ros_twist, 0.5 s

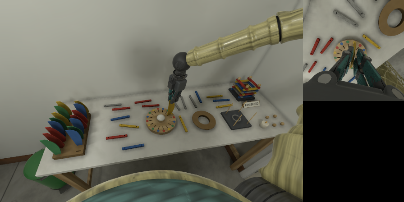R 628 -285 164, -3 7 -100, -96 -29 0, 12. Base. Camera 128 -22 730, 66 -18 -73, -26 -97 0

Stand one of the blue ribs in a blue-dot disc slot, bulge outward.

twist: {linear: {x: -0.002, y: 0.015, z: 0.082}, angular: {x: 0.00, y: 0.00, z: 0.00}}
gripper: {position: 0.012}
cmd_vel: {linear: {x: 0.000, y: 0.000}, angular: {z: 0.000}}
